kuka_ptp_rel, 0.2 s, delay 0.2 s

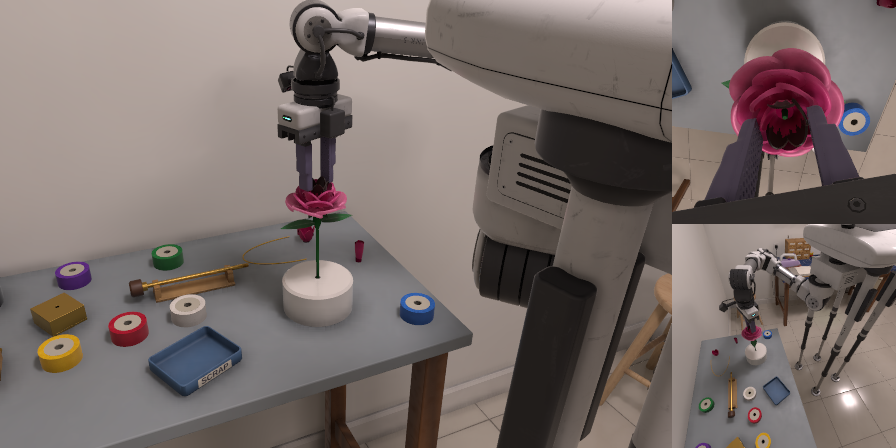R joints 65 108 -70 120 -64 97 -128, 619 -3 242, 0 0 -100, 13 -99 0, 35. Torso joints 599. Base. Camera -34 492 588, 69 -56 -46, -63 -78 1

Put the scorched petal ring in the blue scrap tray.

PTP_REL {A1 -0.02, A2 0.16, A3 0.29, A4 -0.20, A5 0.26, A6 0.22, A7 -0.05}
GRIP(31.5)
